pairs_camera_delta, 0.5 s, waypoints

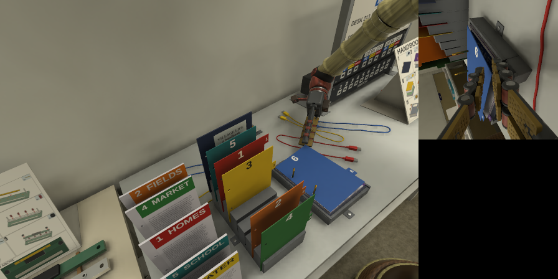R 350 1 772, -34 91 -24, 42 38 83, 12. Base. Camera 630, -15 -74 -65

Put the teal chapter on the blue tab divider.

position x=-18 y=-24 z=-55 rotation rx=+13.6 ry=-4.8 rz=-1.6 | base forward=+0 left=+0 turn_left=+0.0
